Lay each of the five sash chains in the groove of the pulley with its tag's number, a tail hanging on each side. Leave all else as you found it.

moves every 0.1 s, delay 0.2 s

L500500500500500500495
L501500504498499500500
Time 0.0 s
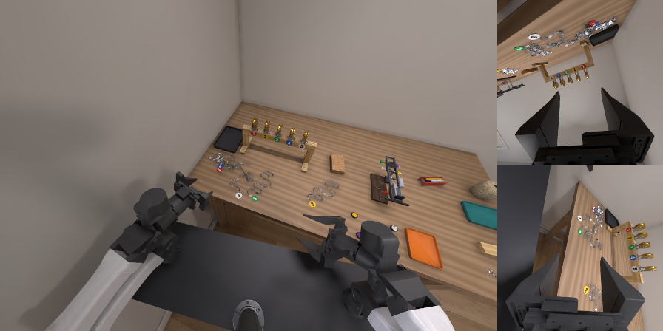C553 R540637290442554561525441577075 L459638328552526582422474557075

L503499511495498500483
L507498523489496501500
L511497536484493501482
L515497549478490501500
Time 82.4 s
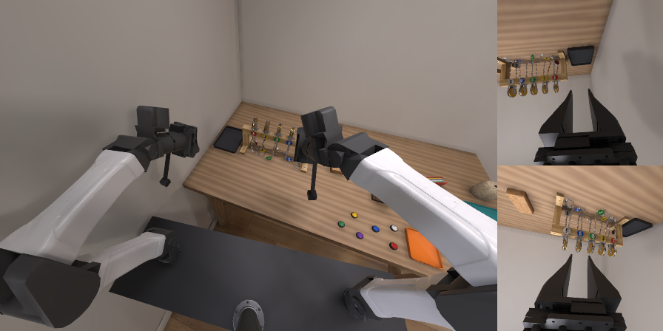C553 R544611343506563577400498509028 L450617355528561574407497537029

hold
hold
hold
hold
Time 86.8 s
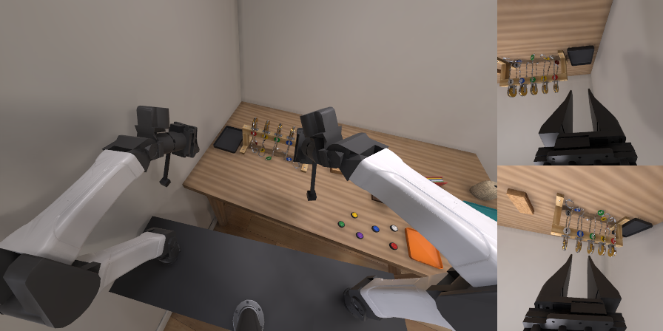C553 R544611343506563577400498509028 L450617355528561574407497537029

hold
hold
hold
hold
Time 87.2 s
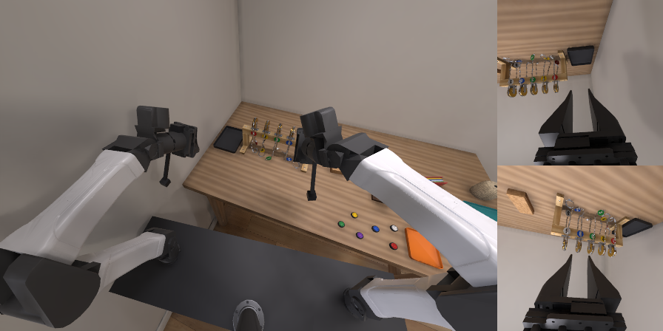C553 R544611343506563577400498509028 L450617355528561574407497537029

hold
hold
hold
hold
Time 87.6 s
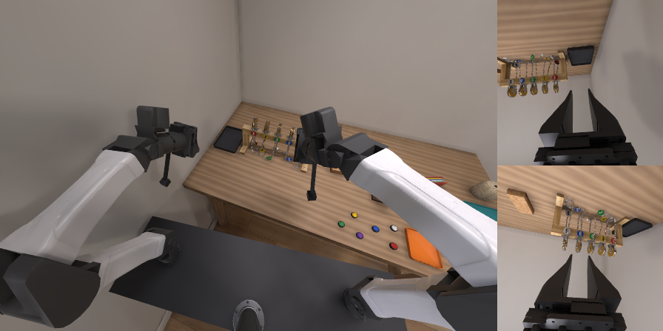C553 R544611343506563577400498509028 L450617355528561574407497537029

done
